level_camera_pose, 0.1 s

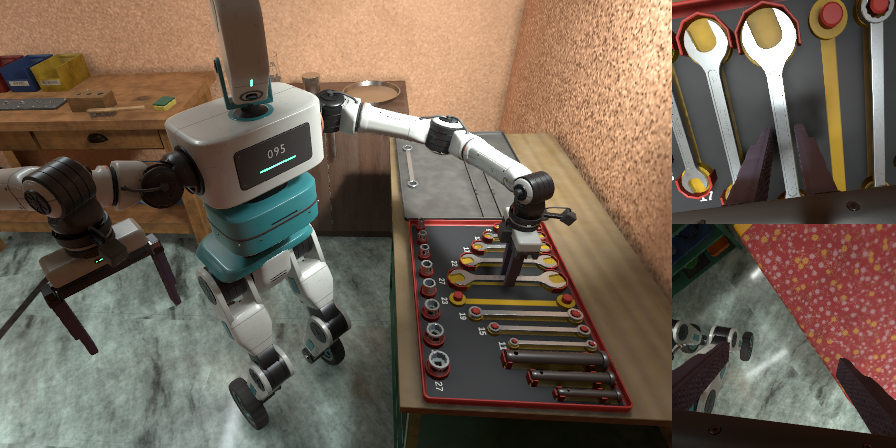R -359 529 433, 0 100 0, -74 0 -68, 128. L 378 757 711, 0 100 0, -8 0 -100, 26. Base. Camera 787, -3 63 78, 100 5 0
R410632358500600500426500432128 L595689428500600500492500400026 B500500500

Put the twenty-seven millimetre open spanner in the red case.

L594689428500600500492500400031
